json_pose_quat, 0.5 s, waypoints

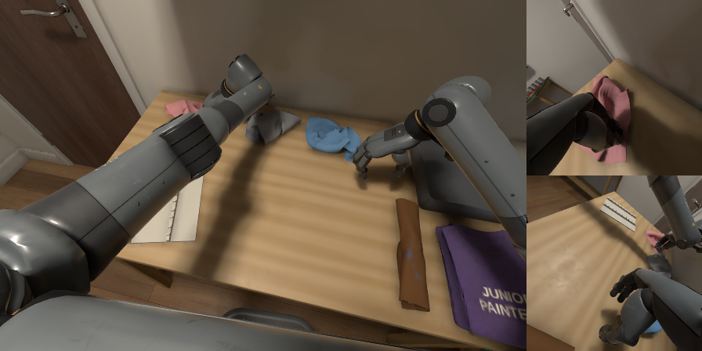R 501 -225 101, -3 -26 -97, 14 96 -26, 53, tips 17 12 124, 27 81 125, 6 81 125, -16 81 121. L 722 236 17, -1 -4 -100, -9 -100 4, 0, tips 16 -41 124, 24 -50 125, 6 -48 125, -13 -48 121. Base. Head 8 55. Camera 121 10 580, 57 8 -82, 14 -99 0
{"right": {"position": [0.501, -0.225, 0.101], "rotation": [0.004, -0.072, -0.989, 0.131], "gripper": 0.053, "thumb": [0.017, 0.012, 0.124], "index": [0.027, 0.081, 0.125], "middle": [0.006, 0.081, 0.125], "ring": [-0.016, 0.081, 0.121]}, "left": {"position": [0.722, 0.236, 0.017], "rotation": [0.020, 0.999, -0.045, -0.002], "gripper": 0.000, "thumb": [0.016, -0.041, 0.124], "index": [0.024, -0.050, 0.125], "middle": [0.006, -0.048, 0.125], "ring": [-0.013, -0.048, 0.121]}, "base": [0.000, 0.000, 0.000], "head": [0.139, 0.961]}

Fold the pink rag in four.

{"right": {"position": [0.502, -0.225, 0.101], "index": [0.027, 0.082, 0.125], "middle": [0.006, 0.082, 0.124]}, "left": {"position": [0.721, 0.236, 0.018], "rotation": [0.019, 0.999, -0.045, -0.002], "thumb": [0.018, -0.057, 0.118], "index": [0.023, -0.041, 0.121], "middle": [0.006, -0.043, 0.122], "ring": [-0.012, -0.048, 0.121]}}
